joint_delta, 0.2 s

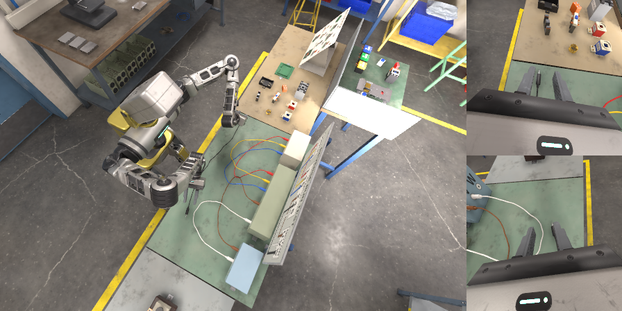R joints 115 7 -126 122 95 -102 -2, 338 -179 104, 23 -75 -62, -96 -29 -1, 37. L joints 109 61 -129 131 60 -115 -26, 331 399 97, 6 79 -62, 100 -7 0, 36. Torso joints 405. Base. Camera 589 -338 1154, -16 40 -90, 89 46 5

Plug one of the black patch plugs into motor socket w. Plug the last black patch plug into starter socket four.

R463521448519460526544500 L463503474475477527531500 B500500500
